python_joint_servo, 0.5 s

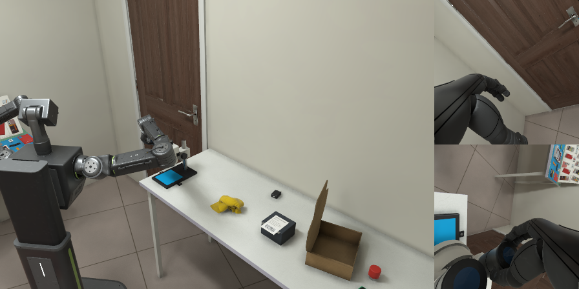R joints -38 101 51 120 89 -60 -54, 494 -342 264, 56 -44 -70, 25 90 -36, 35, tips 13 14 105, 20 61 106, 6 62 106, -9 36 47, -18 35 43. L joints 108 69 -75 123 72 -73 48, 502 232 383, 33 -7 -94, -93 16 -34, 64, tips 12 -1 105, 20 -78 105, 5 -78 106, -8 -33 55, -18 -33 49. Torso joints 685. Base. Camera -1155 -903 1156, 88 11 -47, 12 -99 0
right.servo_j([-0.669, 1.758, 0.884, 2.090, 1.547, -1.040, -0.946])
right.gripper.move(0.035)
right.move_thumb(0.013, 0.014, 0.105)
right.move_index(0.020, 0.061, 0.106)
right.move_middle(0.006, 0.062, 0.106)
right.move_ring(-0.009, 0.036, 0.047)
right.move_little(-0.018, 0.035, 0.043)
left.servo_j([1.880, 1.203, -1.301, 2.145, 1.263, -1.272, 0.834])
left.gripper.move(0.064)
left.move_thumb(0.012, -0.001, 0.105)
left.move_index(0.020, -0.078, 0.105)
left.move_middle(0.005, -0.078, 0.106)
left.move_ring(-0.008, -0.033, 0.055)
left.move_little(-0.018, -0.033, 0.049)
torso.move(0.685)
base.move(0.000, 0.000, 0.000)

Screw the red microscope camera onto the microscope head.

right.servo_j([-0.669, 1.760, 0.883, 2.088, 1.549, -1.043, -0.952])
right.gripper.move(0.055)
right.move_thumb(0.013, 0.006, 0.105)
right.move_index(0.020, 0.073, 0.106)
right.move_middle(0.006, 0.073, 0.106)
right.move_ring(-0.009, 0.034, 0.051)
right.move_little(-0.018, 0.034, 0.047)
left.move_index(0.020, -0.077, 0.105)
left.move_little(-0.017, -0.033, 0.049)
